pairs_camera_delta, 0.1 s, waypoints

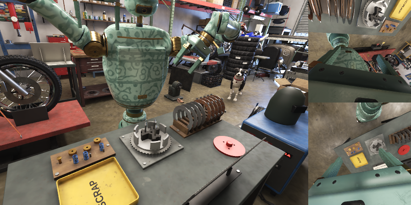R -187 -264 525, -6 90 43, 91 -12 39, 110. L 132 -158 677, -58 73 36, -68 -19 -71, 110. Base. Camera 1304, 6 -90 -43

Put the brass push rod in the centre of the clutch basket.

R: position x=+0 y=+0 z=+0 rotation rx=+0.1 ry=+0.0 rz=+0.0 | L: position x=+34 y=+17 z=+14 rotation rx=-0.1 ry=+5.4 rz=-8.8 | base forward=-1 left=+1 turn_left=+0.0
